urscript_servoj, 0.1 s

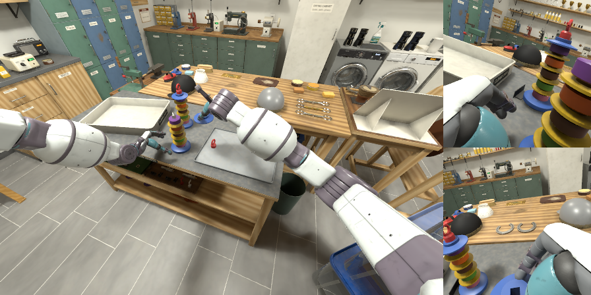R joints 67 23 -53 100 17 -74 101, 830 51 251, 34 57 -75, 86 -51 1, 26, tips 22 25 153, 22 88 155, 9 56 79. L joints -67 138 30 88 135 30 38, 831 278 70, 37 -67 -64, -91 -41 -10, 119, tips 21 14 152, 30 -130 154, 6 -130 154. Torso joints 529. Base. Head -2 45. Camera 159 -3 687, 71 -3 -70, -4 -100 0
servoj([1.1664, 0.3954, -0.9203, 1.7443, 0.3015, -1.2870, 1.7634]) # right
rq_move(199) # right
set_thumb([0.022, 0.025, 0.153]) # right
set_index([0.022, 0.088, 0.155]) # right
set_middle([0.009, 0.056, 0.079]) # right
servoj([-1.1627, 2.4092, 0.5182, 1.5350, 2.3583, 0.5223, 0.6634]) # left
rq_move(0) # left
set_thumb([0.021, 0.014, 0.152]) # left
set_index([0.030, -0.130, 0.154]) # left
set_middle([0.006, -0.130, 0.154]) # left
set_torso([0.529])
set_base([0.000, 0.000, 0.0000])
set_head([-0.0381, 0.7787])

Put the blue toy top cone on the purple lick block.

servoj([1.2023, 0.3103, -0.9404, 1.7330, 0.2516, -1.3812, 1.8139]) # right
rq_move(231) # right
set_thumb([0.023, 0.037, 0.151]) # right
set_index([0.023, 0.076, 0.153]) # right
set_middle([0.009, 0.055, 0.080]) # right
servoj([-1.1640, 2.4097, 0.5185, 1.5340, 2.3580, 0.5221, 0.6641]) # left
set_thumb([0.021, 0.013, 0.152]) # left
set_base([0.000, 0.000, -0.0001])
